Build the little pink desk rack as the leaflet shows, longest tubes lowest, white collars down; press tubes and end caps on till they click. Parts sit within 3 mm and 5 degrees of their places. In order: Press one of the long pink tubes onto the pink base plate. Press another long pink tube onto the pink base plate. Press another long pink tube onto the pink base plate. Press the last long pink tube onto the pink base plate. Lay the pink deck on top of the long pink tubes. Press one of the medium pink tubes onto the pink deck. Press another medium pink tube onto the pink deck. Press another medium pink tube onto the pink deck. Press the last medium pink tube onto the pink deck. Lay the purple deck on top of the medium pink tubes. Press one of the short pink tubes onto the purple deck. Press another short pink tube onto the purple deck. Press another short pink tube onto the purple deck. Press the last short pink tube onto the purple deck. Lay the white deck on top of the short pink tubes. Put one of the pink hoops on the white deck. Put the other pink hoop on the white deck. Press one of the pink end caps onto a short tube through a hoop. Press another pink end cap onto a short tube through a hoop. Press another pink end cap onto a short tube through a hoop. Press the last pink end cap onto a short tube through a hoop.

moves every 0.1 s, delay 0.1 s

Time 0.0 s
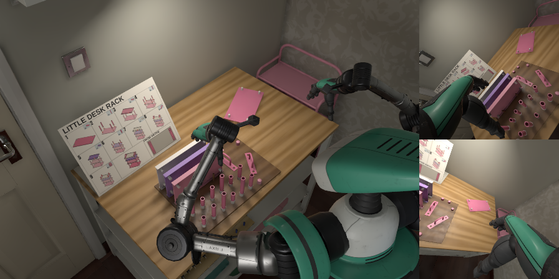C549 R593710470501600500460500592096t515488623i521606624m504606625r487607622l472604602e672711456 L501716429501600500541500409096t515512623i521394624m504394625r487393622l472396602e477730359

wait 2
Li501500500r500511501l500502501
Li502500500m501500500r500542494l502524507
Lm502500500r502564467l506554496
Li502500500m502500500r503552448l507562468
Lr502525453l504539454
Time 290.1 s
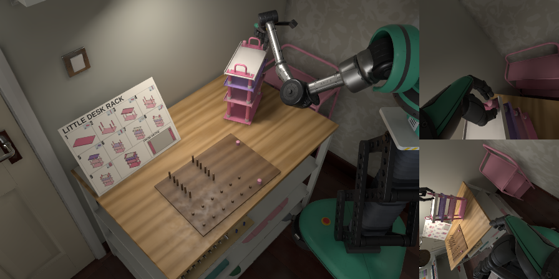C549 R694729533414512450473572564096t515488623i521606624m504606625r487607622l472604602e795701474 L558721583497600507489506401026t515474624i524433625m506433626r490461562l478461558e575704481

L499501502499500496500r500500502
Lr500500502
L500500500r500500502
Lr500499501
Lt500496500i500504500m500506500r500499501l501501501
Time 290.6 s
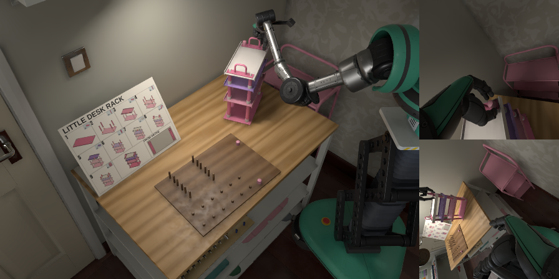C549 R694729533414512450473572564096t515488623i521606624m504606625r487607622l472604602e795701474 L558722584501600506489506401026t515474624i524433625m506433626r490461565l478460559e575704482

hold
Li500505500m500506500
Lt500496500i500505500m500506500
Lt500501500i500505500m500506500
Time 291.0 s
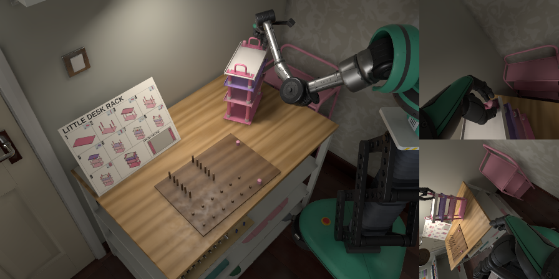C549 R694729533414513450473572564096t515488623i521606624m504606625r487607622l472604602e795701474 L558722584501600506489506401016t515470624i524438625m506440626r490460566l479461560e575704482

Lt500502500i500505500m500506500
Li500505500m500501499
Li500505500
Li500505500
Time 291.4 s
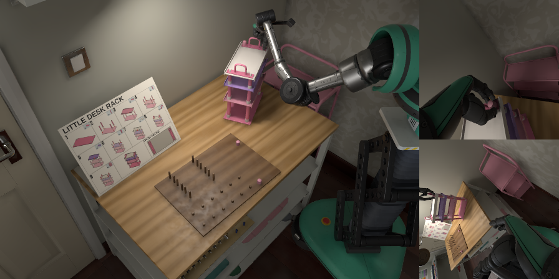C549 R694729533414512450473572564096t515488623i521606624m504606625r487607622l472604602e795701474 L558722584501600506489506401014t515472624i524444626m507443625r490460566l479461560e575704482

Li500504500
Lt500494499i499502499m500502499l500500499
Lt501492498i499502498m500503499r500500497l500500497
Li499502498
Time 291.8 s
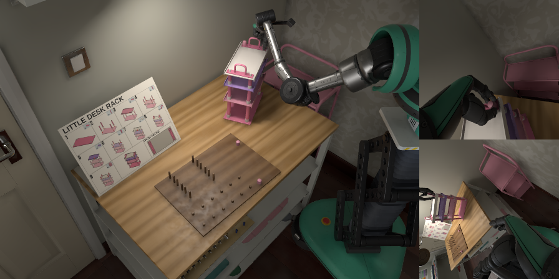C549 R694729533414512450473572564096t515488623i521606624m504606625r487607622l472604602e795701474 L558722584501600506489506401012t515471624i524445626m507443625r490460565l479461559e575704482

Lt501492498i499504498m499504499r500500497
Lt500492498i499505498r500500497l501499497
Lt500491498m499505498r500500497
Lr500500497
L500501500t501486497i498507498m500507497r500500497l500500498
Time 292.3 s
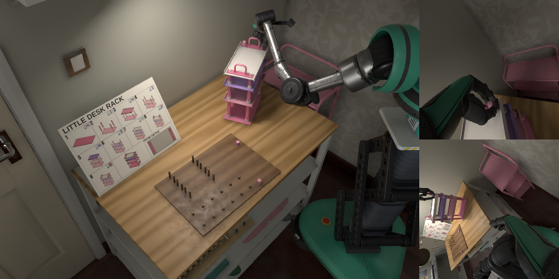C549 R694729533414512450473572564096t515488623i521606624m504606625r487607622l472604602e795701474 L558722584501600506489506401010t515470624i524446625m506444625r490460561l479460555e575704482

L500505500t502482495i498509497m500509496l500500498
L499509500t501481494r500499498l500500498
L499513499t501479493i498510496m499510495r500499498l500499498
L499514500t501477492i498511496m499512495
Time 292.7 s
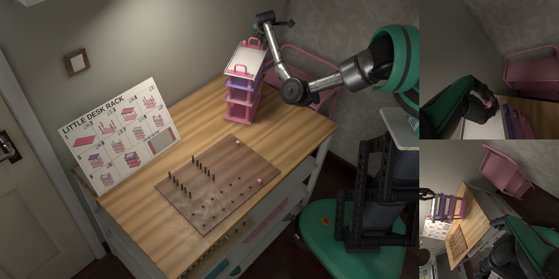C549 R694729533414512450473572564096t515488623i521606624m504606625r487607622l472604602e795701474 L558722584500600507489507401008t515469624i523447625m506444625r491460558l479460553e576704482

L499513500t502475491m499513494r499499499
L499508500t502474490i497510496m500514494r499499499l500499499
L498499500t503473489i497510495m500513494
L498495501r500499499
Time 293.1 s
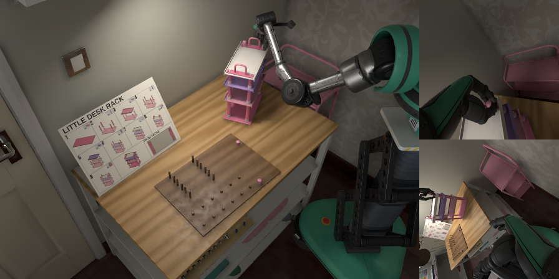C549 R695729533414512450473572564096t515488623i521606624m504606625r487607622l472604602e795701474 L559722584500600507489507401006t516468624i523449625m506444625r490459557l478459551e575704482

L499495501
L500496500t502478492i497509496m500513494r500498499
Lt501483494i497506497m500510495
hold
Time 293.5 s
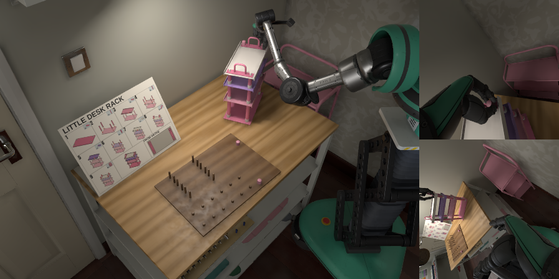C549 R694729533414512450473572564096t515488623i521606624m504606625r487607622l472604602e795701474 L558721584501600506489506401006t516468624i524449624m506444625r490457556l478458551e575703482

Lm499511495
hold
L500501500
L500504500
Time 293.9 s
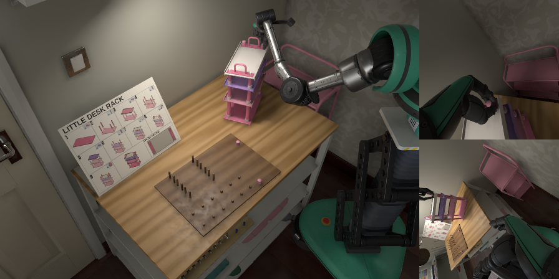C549 R694729533414512450473572564096t515488623i521606624m504606625r487607622l472604602e795701474 L558721584501600506489506401007t516468624i523448625m506444625r490457556l478458551e575703482

L500506500t500491498i499504499m500506498
Lt500499500i500501500m500501500
Lt500501500i500499500m500499500
Lt500501500i500498500m500498500
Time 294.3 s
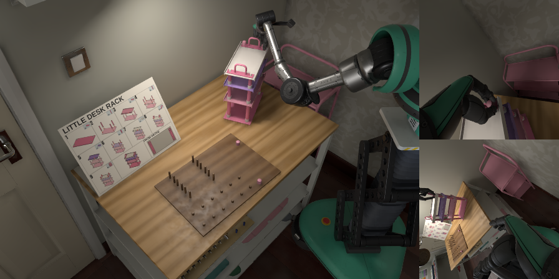C549 R694729533414512450473572564096t515488623i521606624m504606625r487607622l472604602e795701474 L558722584500600506489506401010t516470624i523447625m506443626r490457556l478458551e575704482

Lt500501500i500497500m500498500
Lt500502500i500497500m500497500
Lt500506500i501487500m500490500r500502504l500500502
Lt499507500i501486500m500489500l500501503
Lt499503500i500489500m501490500r500502507l501502506
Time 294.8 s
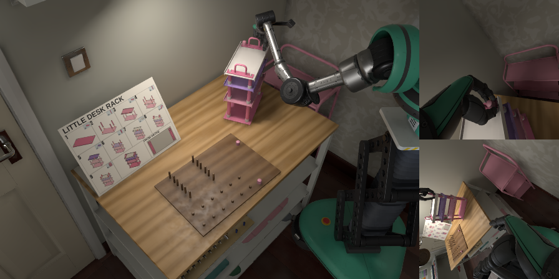C549 R694729533414512450473572564096t515488623i521606624m504606625r487607622l472604602e795701474 L558722584500600506489506401021t516474624i524439625m506437625r490458557l478459552e575704482

Lt500499500i499497500m501497500
L500491499500499500500t500501500i499497500m500498500l500500503
L500475499501496501500t500501500m500499500r500500504l500500502
L502463496502492503500l500500502
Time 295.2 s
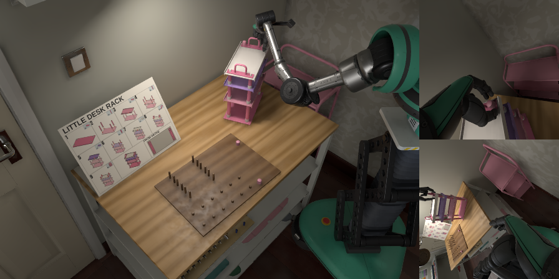C549 R694729533414512450473572564096t515488623i521606624m504606625r487607622l472604602e795701474 L558720584500600506490506401030t515476624i523431625m506430625r490459563l478460557e575703482

L506463490504487506500l501501502
L508471481504484507500
L508479472504483507500
L505487462503483506500
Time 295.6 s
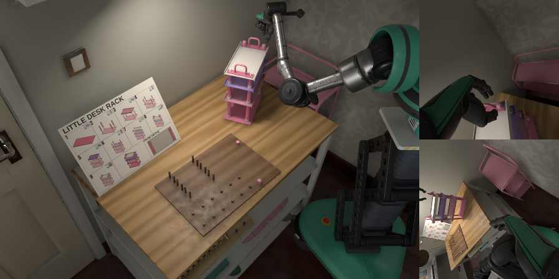C549 R694729533414512450473572564096t515488623i521606624m504606625r487607622l472604602e795701474 L560707579490599510508511401032t515477624i523429625m506429625r490459566l479461559e574704476

L500494454503483506500e509518466
L495500448502484505500
L491504446501486503500
L487507446499488502500
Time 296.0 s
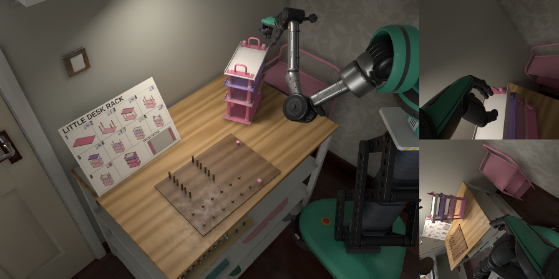C549 R694729533414512450473572564096t515488623i521606624m504606625r487607622l472604602e795701474 L559705560480597512529517406032t515477624i523429625m506429625r490459566l479461559e579712460

L483511447499489501500
L481514449498490500500
L479516450498491499500
L477519452498492498500
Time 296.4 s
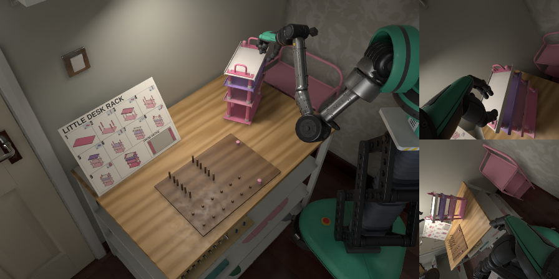C549 R694729533414512450473572564096t515488623i521606624m504606625r487607622l472604602e795701474 L553709539478597509543518411032t515477624i523429625m506429625r490459566l479461559e589717445

L476522454499492498500
L476526457499492497500
L476530459499493496500
L476534463499494496500
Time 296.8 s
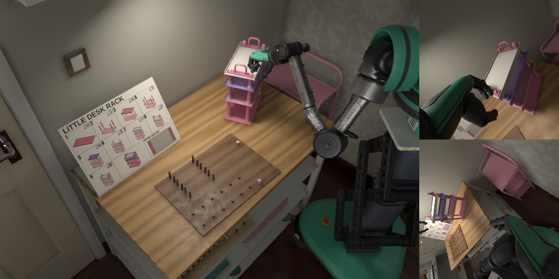C549 R694729533414512450473572564096t515488623i521606624m504606625r487607622l472604602e795701474 L543719520481598506553515417032t515477624i523429625m506429625r490459566l479461559e601719433

L477538467499494495500
L479542472499494495500
L481546476500495495500
L484550481500495495500
